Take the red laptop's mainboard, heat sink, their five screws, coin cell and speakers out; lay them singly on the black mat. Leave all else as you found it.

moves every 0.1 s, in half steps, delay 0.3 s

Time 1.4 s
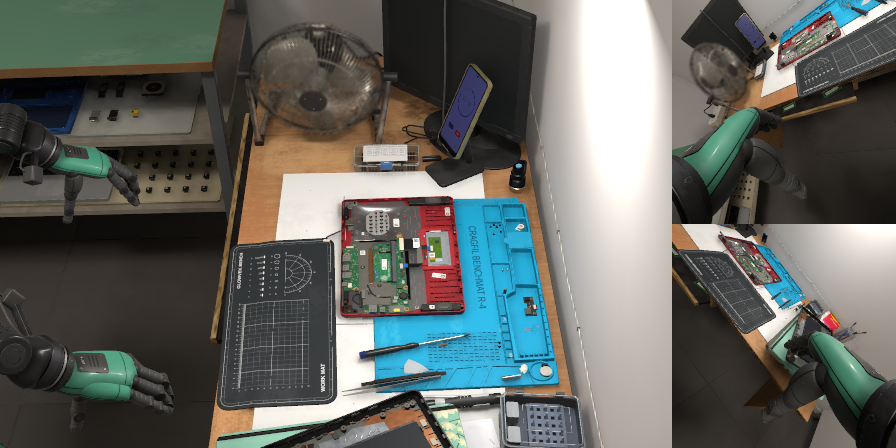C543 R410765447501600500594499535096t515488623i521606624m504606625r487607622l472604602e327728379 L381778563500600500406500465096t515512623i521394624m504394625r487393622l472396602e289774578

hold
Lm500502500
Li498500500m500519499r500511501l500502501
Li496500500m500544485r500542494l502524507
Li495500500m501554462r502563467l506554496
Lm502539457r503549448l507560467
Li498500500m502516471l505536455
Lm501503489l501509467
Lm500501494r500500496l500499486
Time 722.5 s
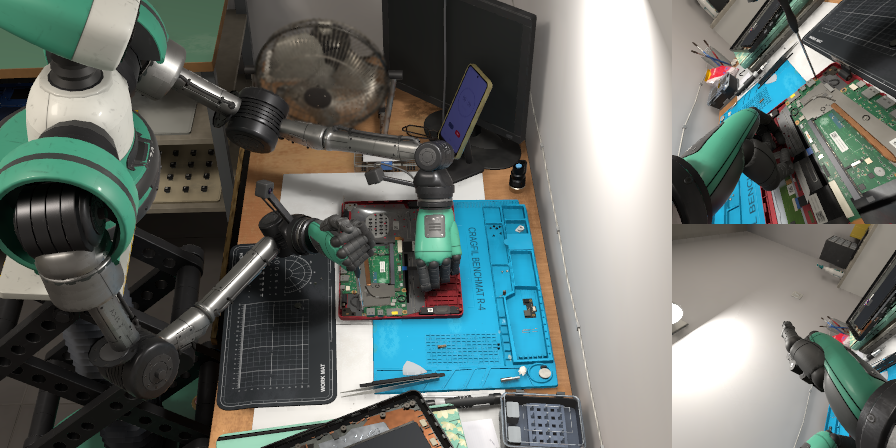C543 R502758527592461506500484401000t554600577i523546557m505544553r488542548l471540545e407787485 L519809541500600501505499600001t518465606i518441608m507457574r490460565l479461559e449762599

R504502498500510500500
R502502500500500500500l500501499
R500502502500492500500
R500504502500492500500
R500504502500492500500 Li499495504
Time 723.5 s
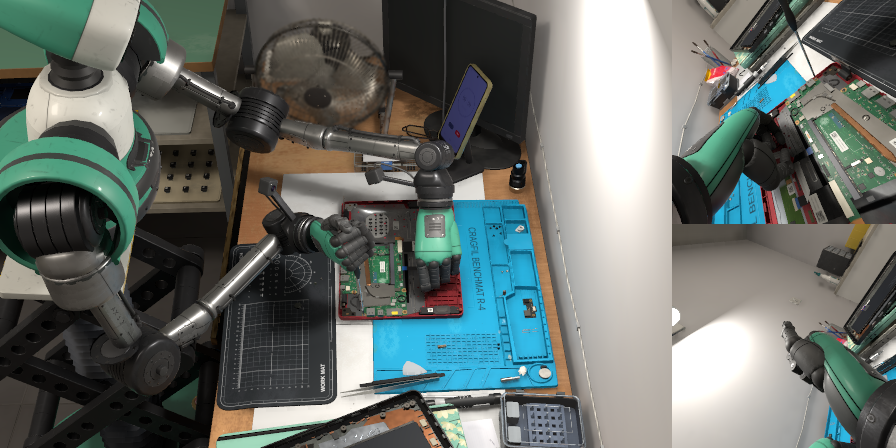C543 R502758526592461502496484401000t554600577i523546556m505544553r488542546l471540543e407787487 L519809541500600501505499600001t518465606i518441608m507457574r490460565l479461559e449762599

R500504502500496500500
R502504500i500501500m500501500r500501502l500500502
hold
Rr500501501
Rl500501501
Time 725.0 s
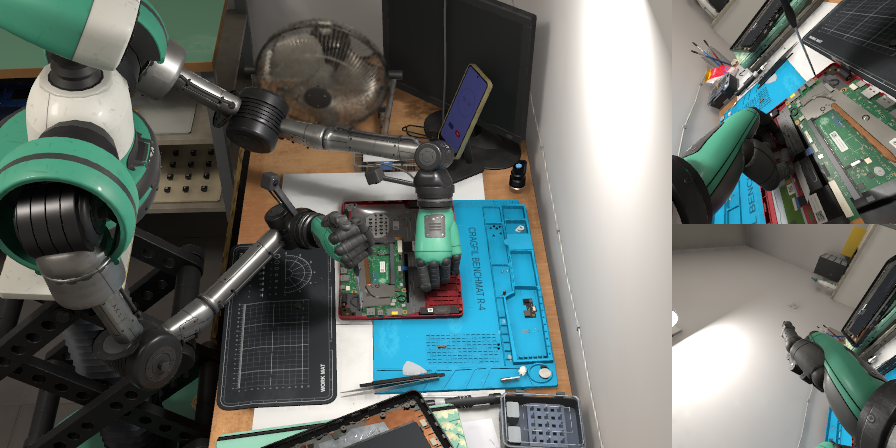C543 R502757525592461496489484402000t554600577i523546556m505544553r488542546l471541543e408786490 L519809541500600501505499600001t518465606i518441608m507457574r490460565l479461559e449762599

R500502502500492500500
R502502502500492500500
R502504502498494500500e502500484
R500506502498494500500
R500504502500494500500
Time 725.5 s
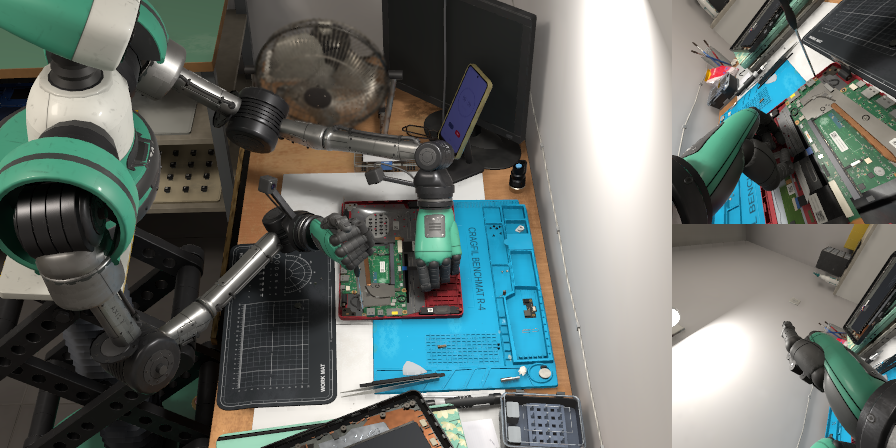C543 R502758526592460502496484401000t554600577i523546556m505544553r488542546l471541543e407787487 L519809541500600501505499600001t518465606i518441608m507457574r490460565l479461559e449762599

R502504502
R502502502500496500500
hold
Li499496504
hold
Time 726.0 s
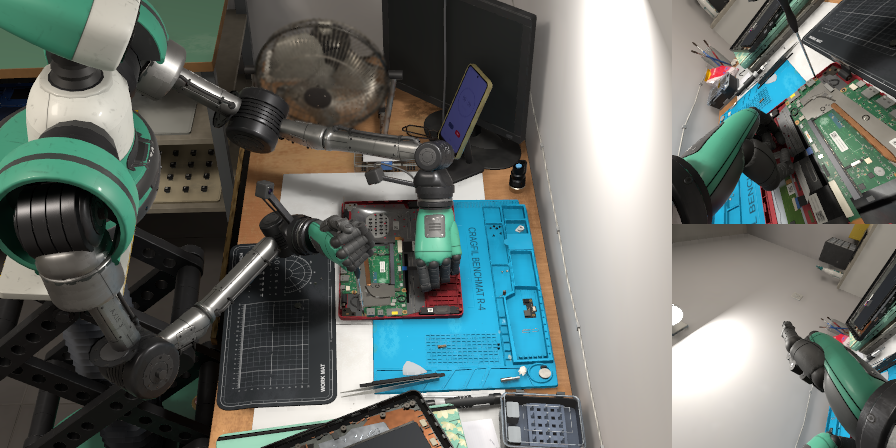C543 R502758527592460507500484401000t554600577i523546556m505544553r488542546l471541543e407787485 L519809541500600501505499600001t518465606i518441608m507457574r490460565l479461559e449762599

hold
Li498496504
R504504500
R504504500500496500500
R502504502500488500500i500501500m500501500r499501502l500500502
R498504504500476500500i500501499
R497502508500466500500
R495502509502460498500i500501499
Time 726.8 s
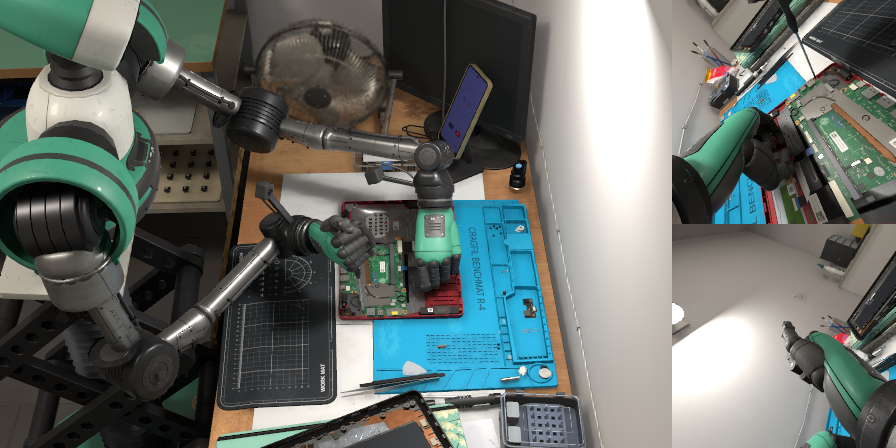C543 R502758527592461509503483401000t554600577i523546556m505544553r488542546l471541543e406787483 L519809541500600501505499600001t518465606i518441608m507457574r490460565l479461559e449762599

R493504509502458498500i500502499m500503499r500502497l499501498
R493504509500458498500l499502497
R493504509500458498500 L500512502i499495503
R493504509500458498500
R491504507500458500500l500501499
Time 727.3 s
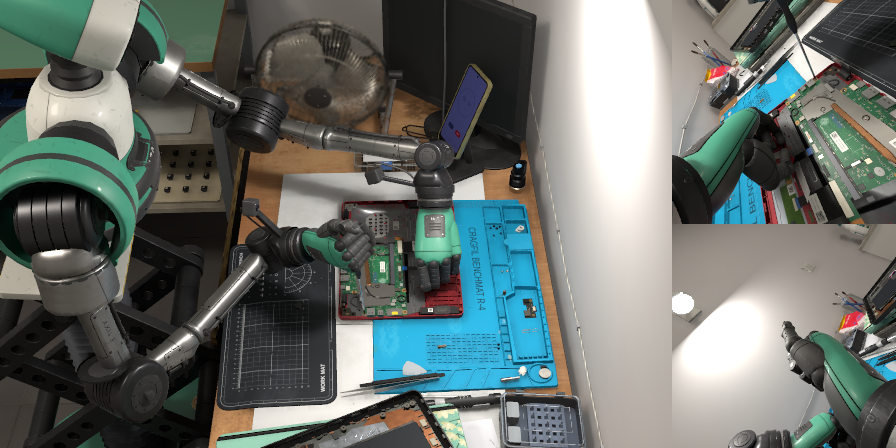C543 R500759530585461536532484407000t554600577i523546556m505545553r487542547l471540544e404785469 L519809541500600501505499600001t518465606i518441608m507457574r490460565l479461559e449762599

R490504505500458500500
R490504505502458500500
R490504505502458500500
R490504503502458500500
R488504503502456500500
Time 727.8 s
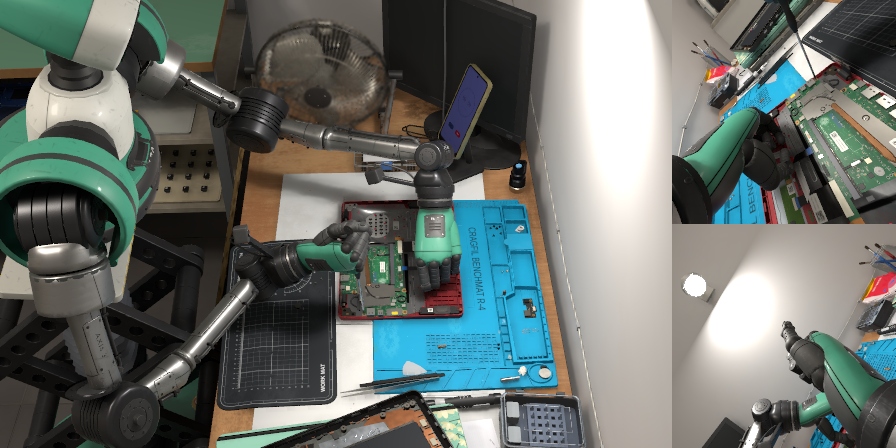C543 R497759533569461561560483422000t554600577i523546556m505545553r487542546l471541543e404780456 L519809541500600501505499600001t518465606i518441608m507457574r490460565l479461559e449762599

R488504503502458500500
R490504501502458500500
R490502501502458500500
R490504499502456500500
R490504499502458500500
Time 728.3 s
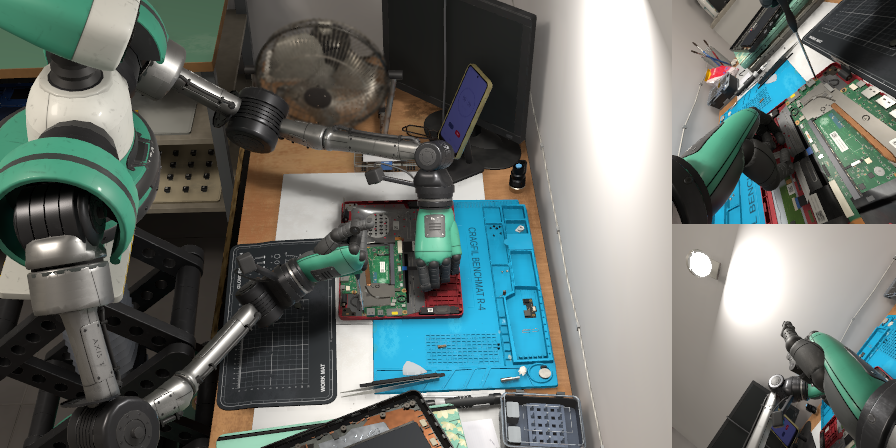C543 R493759534540461583585482451000t554600577i523546556m505545553r487542546l471541543e409768439 L519809541500600501505499600001t518465606i518441608m507457574r490460565l479461559e449762599

R494502497500464500500 Li498496503
R494502499500470500500
R498502498500482500500
R500502500500492500500
hold
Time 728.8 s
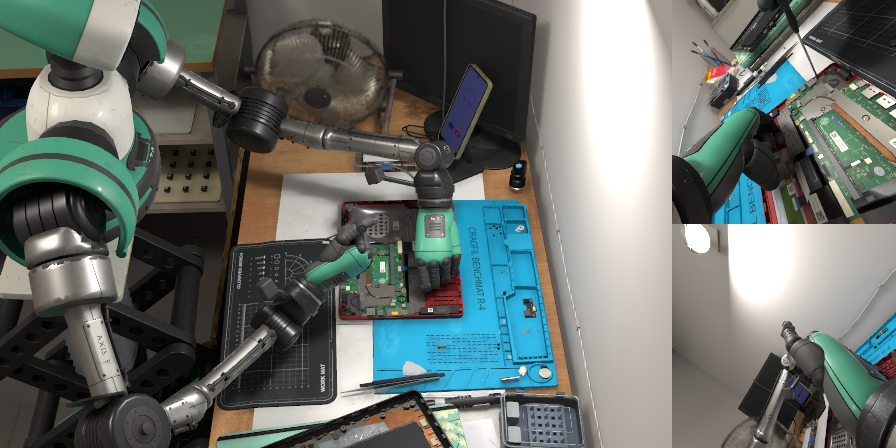C543 R489759534509461592597482483000t554600577i523546556m505545553r487542546l471541543e416758432 L519809541500600501505499600001t518465606i518441608m507457574r490460565l479461559e449762599

hold
R502502500502500502500
hold
hold
hold
R502504498500498500500
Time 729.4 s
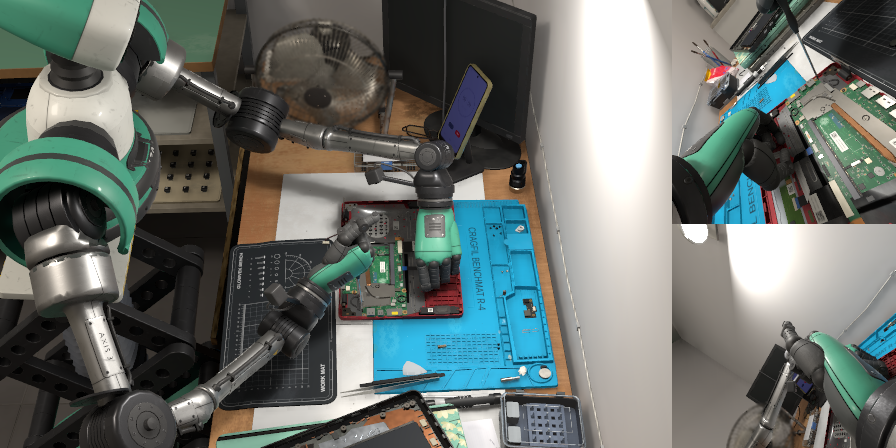C543 R488759534504461592598483489000t554600577i523546556m505545553r487542546l471541543e417757431 L519809541500600501505499600001t518465606i518441608m507457574r490460565l479461559e449762599

R500504498500492500500
R498502498502484500500
R496502496502472500500
R493504495502464500500
R493504493500458500500
R491504493500458500500
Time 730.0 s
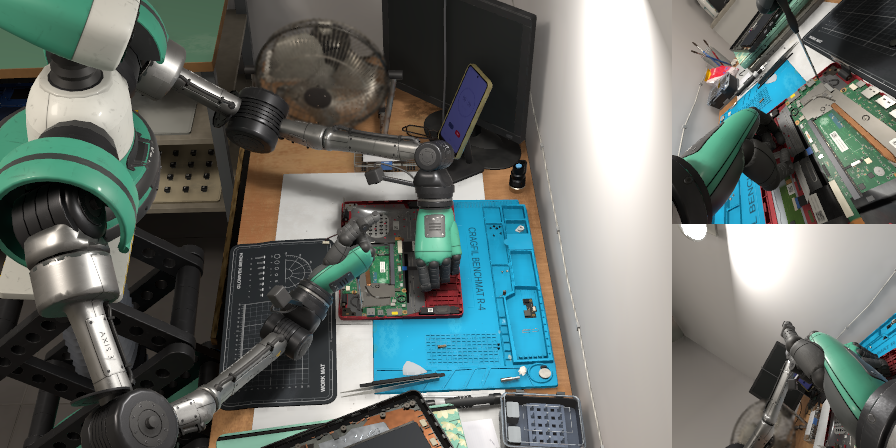C543 R487759534496461592598482496000t554600577i523546556m505545553r487542546l471541543e419755431 L519809541500600501505499600001t518465606i518441608m507457574r490460565l479461559e449762599

R493502493500458500500
R493502493500458500500
R495502490502458500500
R495500492502458500500
R495502492500458500500 L498510502
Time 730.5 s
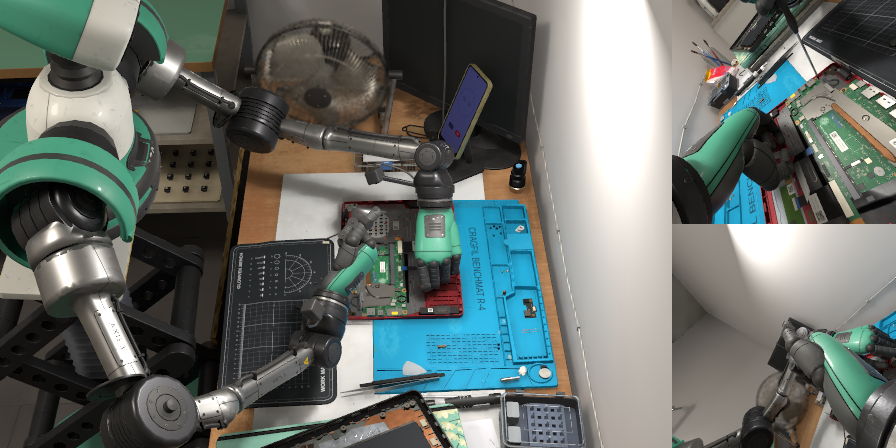C543 R484759532468461586595482527000t554600577i523546556m505545553r487542546l471541543e426749430 L519809541500600501505499600001t518465606i518441608m507457574r490460565l479461559e449762599

R495502490500458500500
R497502488500458498500
R497502490500458498500
R497502490500458498500 L500512502
R497502490500458500500
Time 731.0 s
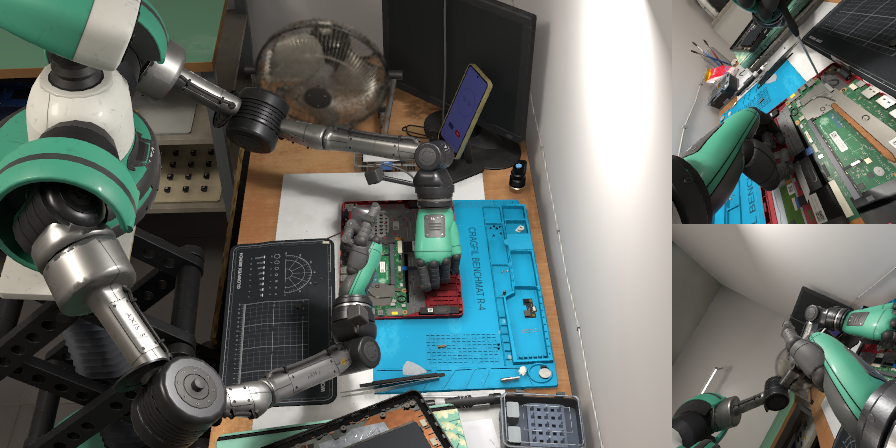C543 R481759529437461567576482562000t554600577i523546556m505545553r487542546l471541543e437747436 L519809541500600501505499600001t518465606i518441608m507456574r490460565l479461559e449762599

R499502490500460500500
R501504490500460500500
R503504490500458500500 Li499497503
R503504490500460500500
R503504492500468500500
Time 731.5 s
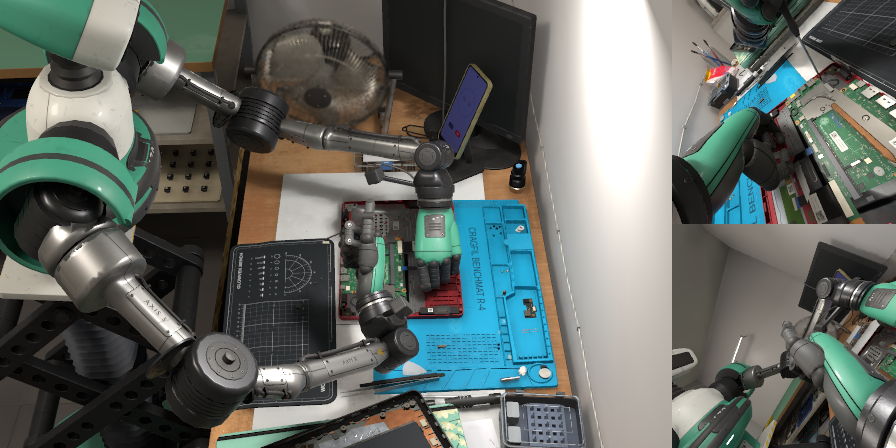C543 R479759525417462540550482585000t554600577i523546556m505545553r487542546l471541543e447747446 L519809541500600501505499600001t518465606i518441608m507457574r490460565l479461559e449762599

R501502494500476502500
R502502496502486502500
hold
hold
R502500500500500500500
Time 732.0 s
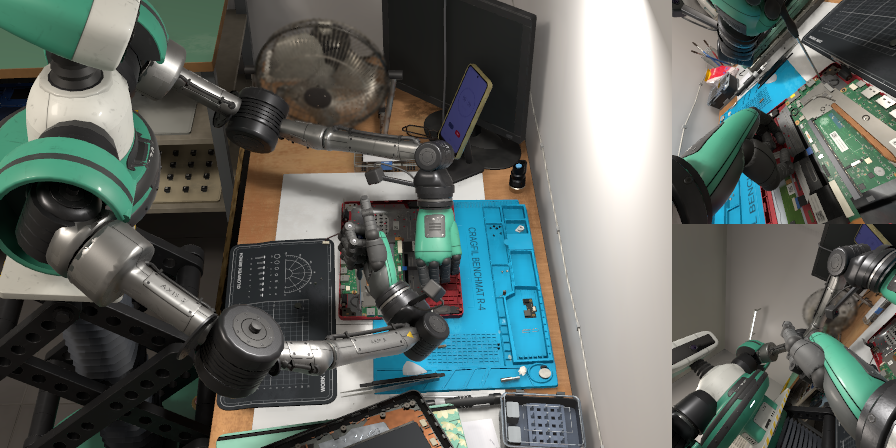C543 R479759522409462516524483596000t554600577i523546556m505545553r487542546l471541543e453747456 L519809541500600501505499600001t518465606i518441608m507457574r490460565l479461559e449762599

R502494500
R502490502500502502500
R501490506500510502500m500502499
R501494508500522502500
R501498512500538502500
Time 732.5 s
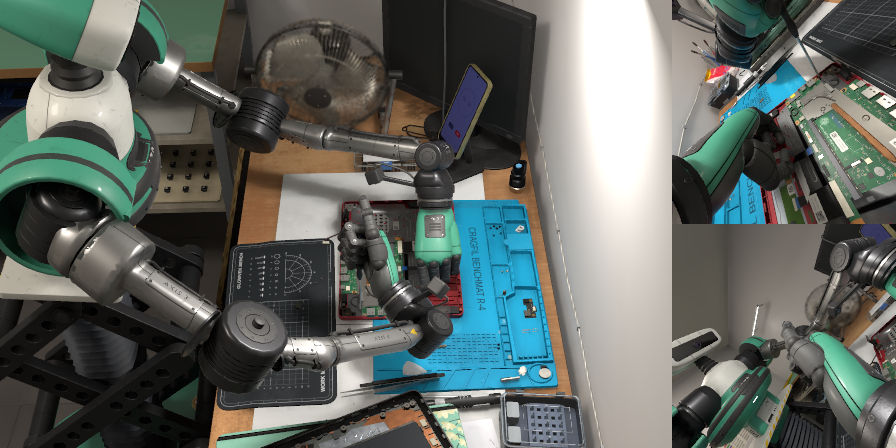C543 R479759521408462514522482596000t554600577i523546556m505545553r487542546l471541543e453747456 L519809541500600501505499600001t518465606i518441608m507457574r490460565l479461559e449762599

R504500516500552502500i500501499m500501500r500501502l500501502
R506498521500570502500
R509498525500582502500r500501501
R513498525498588502500i500502499m500502498r500502498l500501499
R516498522498590504500m500503498l500501497
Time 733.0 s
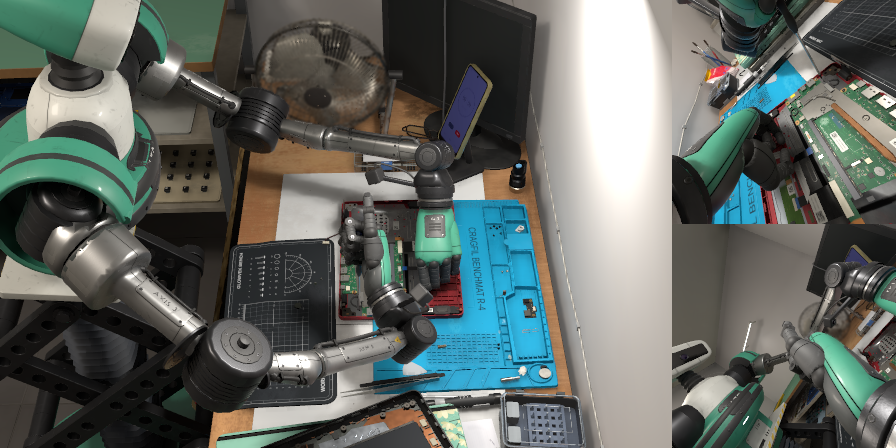C543 R480758526417461540549482585000t554600577i523546556m505544553r487542548l471541545e444747443 L519809541500600501505499600001t518465606i518441608m507457574r490460565l479461559e449762599

R520498518500592504500
R520498516500592504500e420538480
R521498514500592502500e422556500
R523498512500592502500
R525500506500592504500
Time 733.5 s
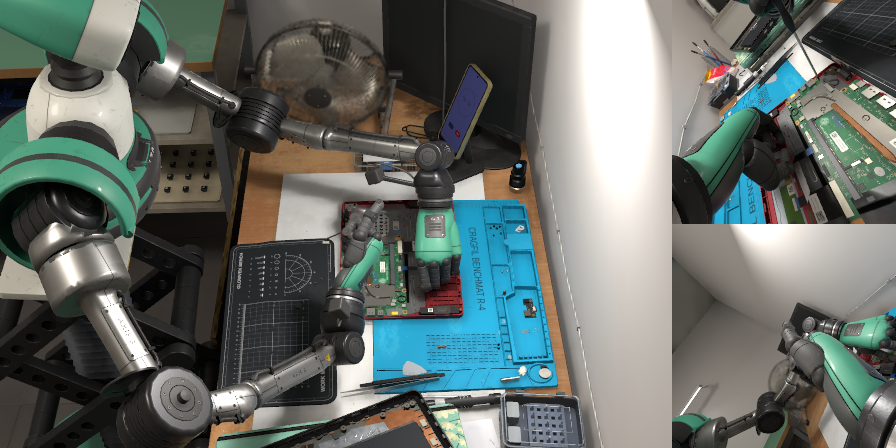C543 R485757533468460586595483527000t554600577i523546556m505545553r488542547l471541543e424752431 L519809541500600501505499600001t518465606i518441608m507457574r490460565l479461559e449762599

R526498499500592504500
R525498493502592504500e424600606 Li499496503
R525500489502594502500
R523502486500594504500
R520502484500594504500
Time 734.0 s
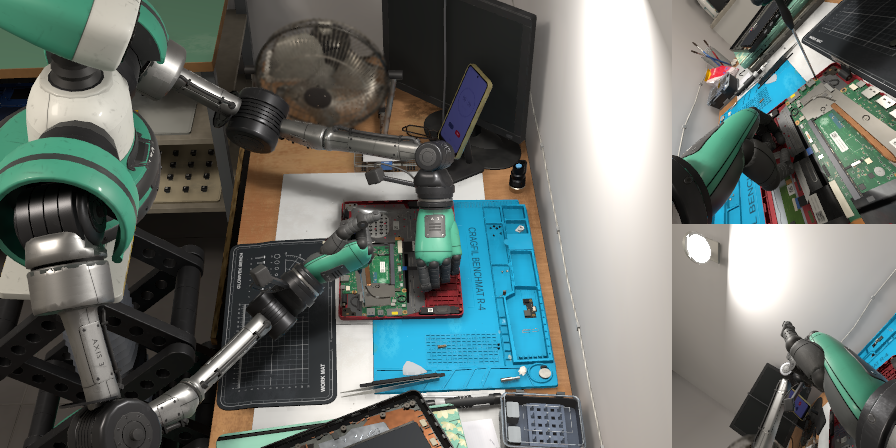C543 R494756535538460583586484453000t554600577i523546556m505545553r488542547l471541543e404774445 L519809541500600501505499600001t518465606i518441608m507457574r490460565l479461559e449762599

R518500480502592504500
R518500478502590502500e525522634
R514502479502580502500e547506604
R510502483500566502500e547498584
R505500487500548502500e531494565 Li499496504
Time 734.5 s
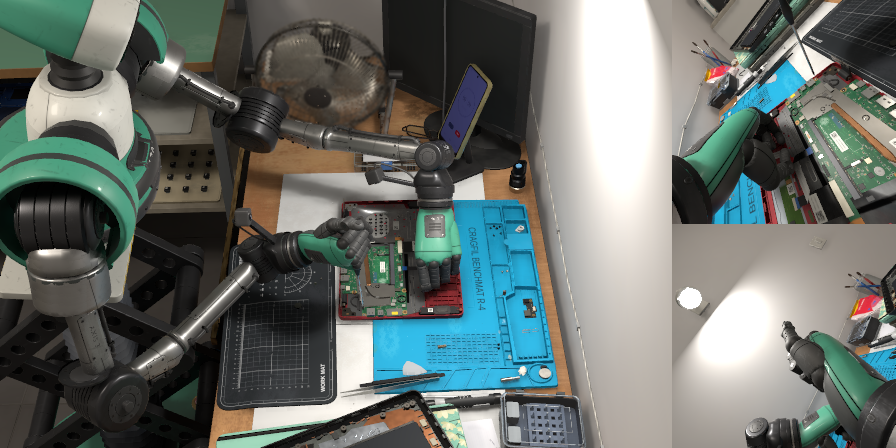C543 R500756530583460538535485407000t554600577i523546556m505545553r488542547l471541543e397786474 L519809541500600501505499600001t518465606i518441608m507457574r490460565l479461559e449762599

R501500492502532502500e528494537
R502502498502512500500e522496504
R502504502500496500500
R502504502500486500500
R500504504500486500500e498502476
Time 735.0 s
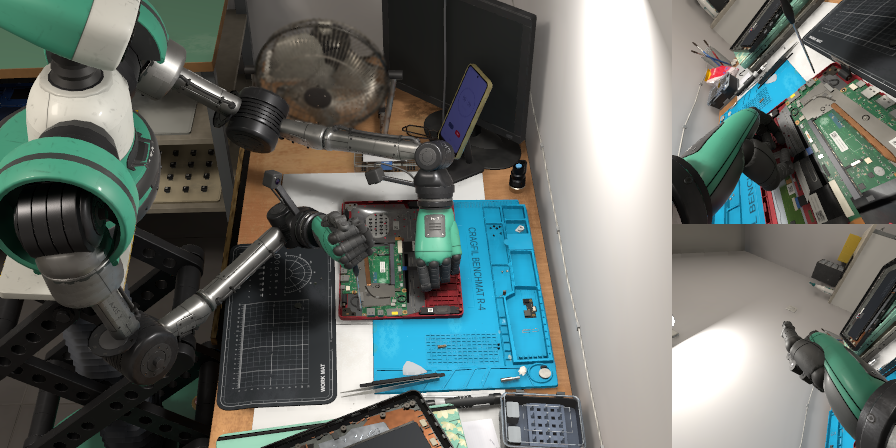C543 R501756524591460492485485402000t554600577i523546556m505545553r488542547l471541543e406786493 L519809541500600501505499600001t518465606i518441608m507456574r490460565l479461559e449762599

R500504504500490500500 L498510502
hold
L498512502
hold
Li499497503
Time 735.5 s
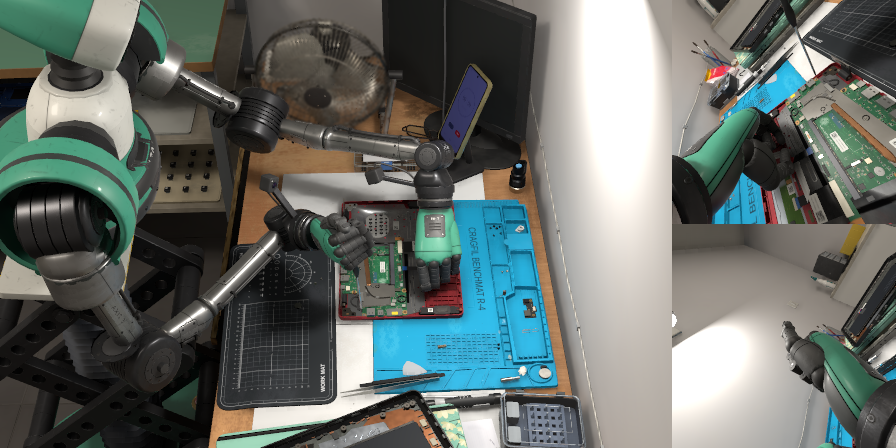C543 R502757525592460499492485401000t554600577i523546556m505545553r488542547l471541543e407787488 L519809541500600501505499600001t518465606i518441608m507457574r490460565l479461559e449762599

R504502502500498500500
R504504502500494500500
R504504502500492500500
R502504502500492500500
R502504502500494500500
R500506502500496500500 Li499496502
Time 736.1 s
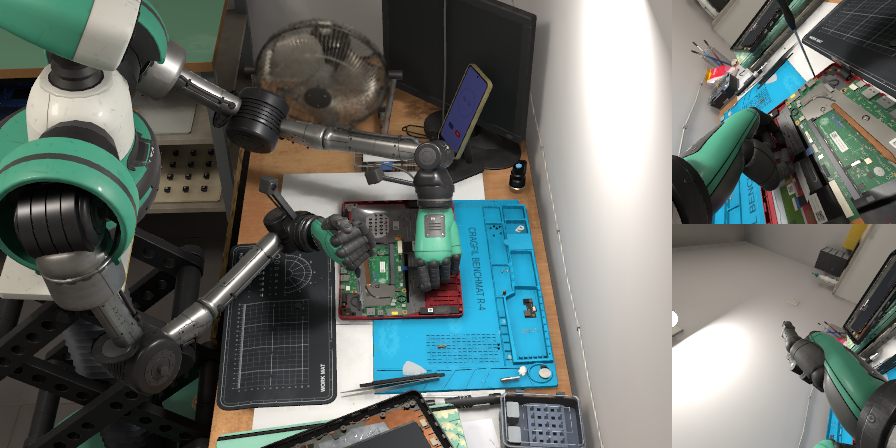C543 R502758525592460502495485401000t554600577i523546556m505545553r488542547l471541543e407787487 L519809541500600501505499600001t518465606i518441608m507457574r490460565l479461559e449762599

R500504502500496502500
R500502502500496502500
R500502500500496500500
Li499497503
R502502500
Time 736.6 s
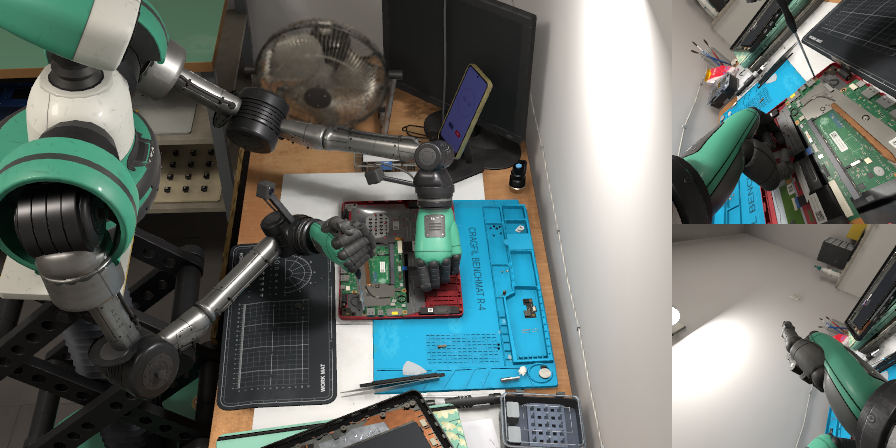C543 R502758526592461506500485401000t554600577i523546556m505545553r488542547l471541543e406787485 L519809541500600501505499600001t518465606i518441608m507456574r490460565l479461559e449762599

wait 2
R502502500
R504504500
R502504502500492500500 Li499498503
R500504504500482500500
R499502506500472498500l499501499
R497502508500464498500
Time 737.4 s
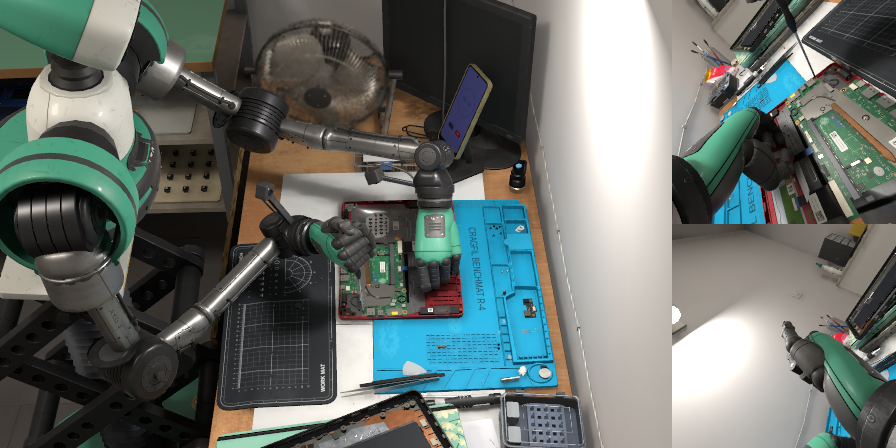C543 R502758526592460507501485401000t554600577i523546556m505545553r488542547l471541543e406787485 L519809541500600501505499600001t518465606i518441608m507456574r490460565l479461559e449762599

R495504509500460498500
R493504509500458498500
R493504509502458498500
R493504509502458500500
R493504507500458500500
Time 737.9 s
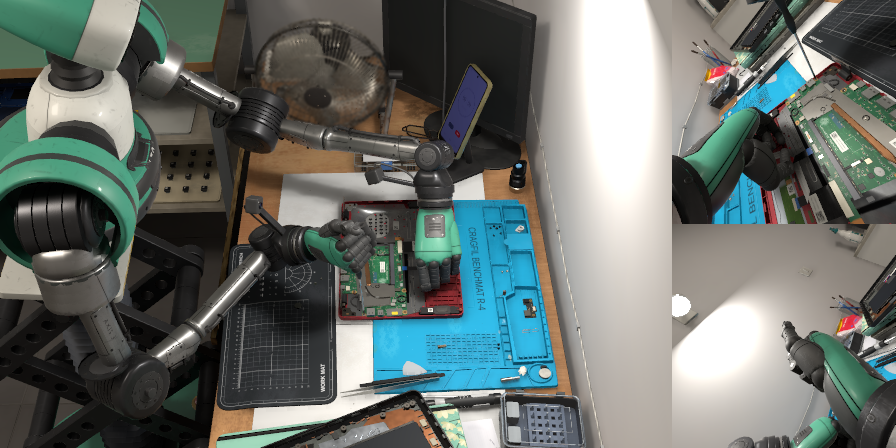C543 R501758529587461529525485404000t554600577i523546556m505545553r488542547l471541543e404786474 L519809541500600501505499600001t518465606i518441608m507457574r490460565l479461559e449762599

R491504507500456498500
R491504507502456498500
R491504507502458498500
R490504505502458500500
R490504505502458500500
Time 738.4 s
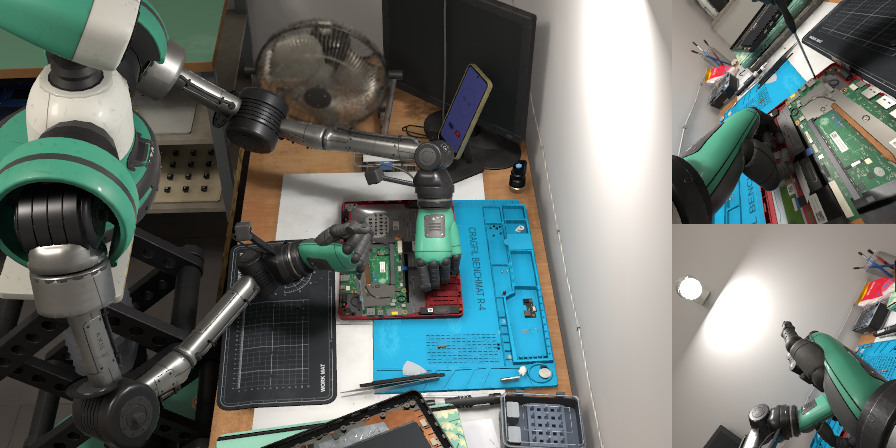C543 R498759532569461561560484422000t554600577i523546556m505545553r488542547l471541543e404780454 L519809541500600501505499600001t518465606i518441608m507457574r490460565l479461559e449762599

R490504503502456500500
R490504503502456498500
R490504503502458500500 Li499497503
R490504501502458500500
R490504501502458500500
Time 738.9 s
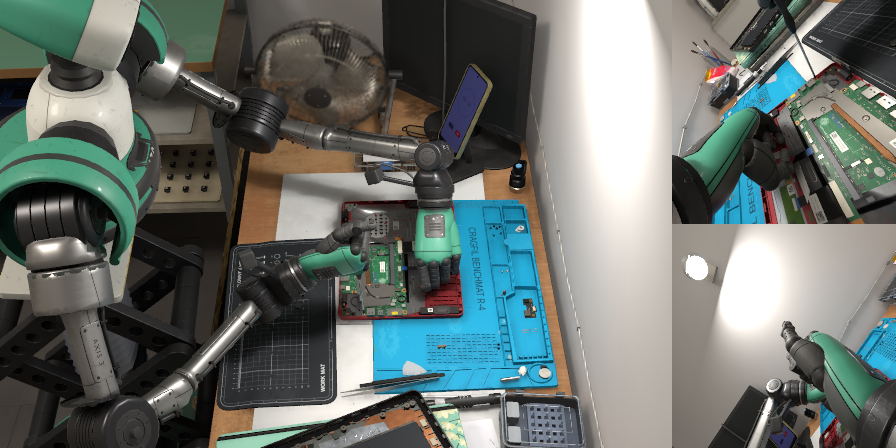C543 R494758534543461581584484448000t554600577i523546556m505545553r488542547l471541543e408770441 L519809541500600501505499600001t518465606i518441608m507457574r490460565l479461559e449762599

R490504499502458500500
R490502499502458500500
R492502497502458500500
R491502495502458500500
R491504495500458500500
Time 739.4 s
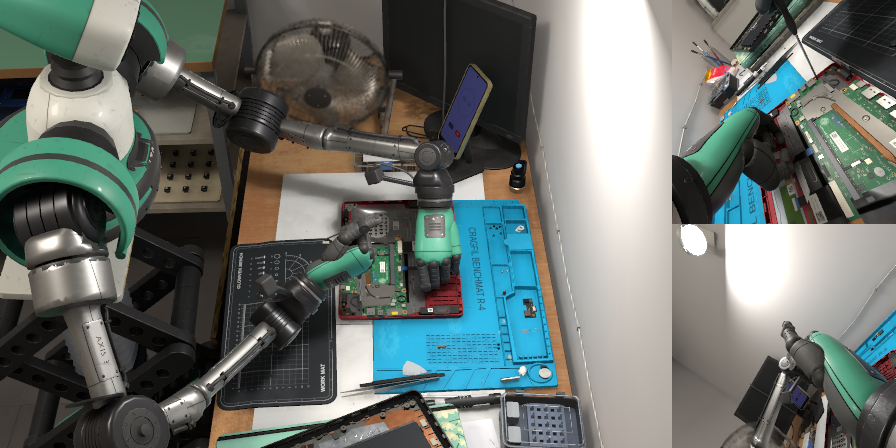C543 R491759534515461591596484477000t554600577i523546556m505545553r488542547l471541543e414761434 L519809541500600501505499600001t518465606i518441608m507457574r490460565l479461559e449762599

R491504495500458500500
R491504495500458500500
R493504493500458500500
R493504493500458500500
R493502493500458500500
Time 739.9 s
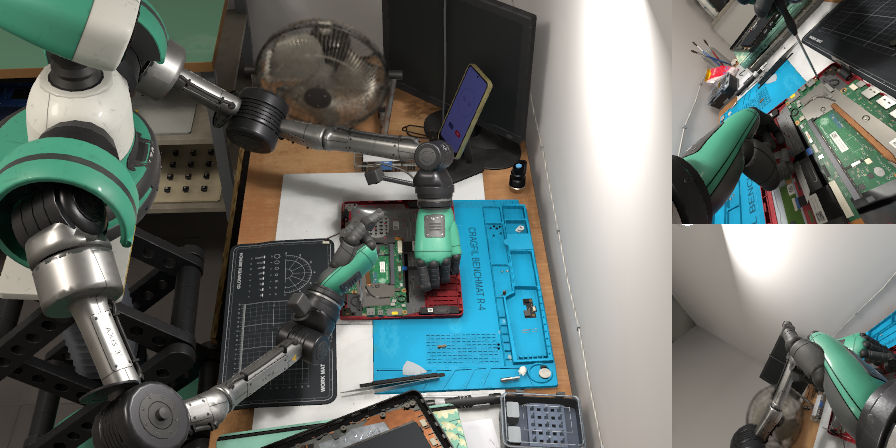C543 R486758533478460589597484517000t554600577i523546556m505545553r488542547l471541544e425751430 L519809541500600501505499600001t518465606i518441608m507457574r490460565l479461559e449762599

R493502493502458500500
R495502492502458500500
R495502490502458500500
R495502490500458500500
R495502490500456500500
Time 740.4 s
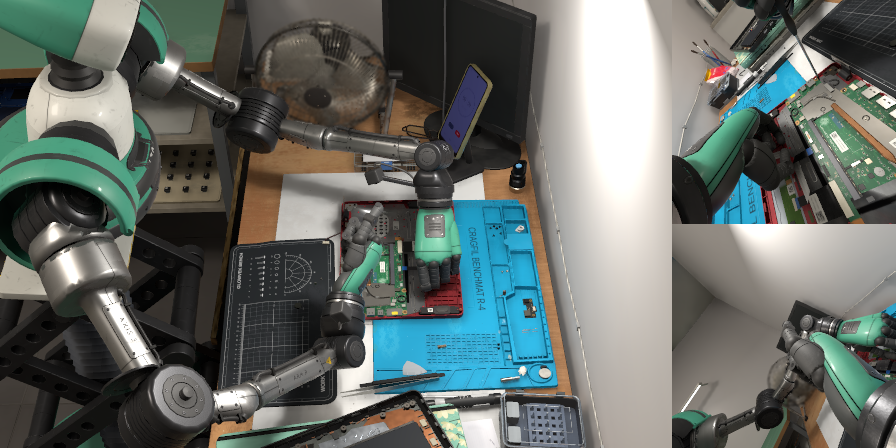C543 R483758531451461578587484547000t554600577i523546556m505545553r488542547l471541544e432747432 L519809541500600501505499600001t518465606i518441608m507457574r490460565l479461559e449762599

R497500492502456500500 Li499496502
R499500490502458500500
R499502490500460500500
R499504490500458498500 Li499497503
R499504490500458498500
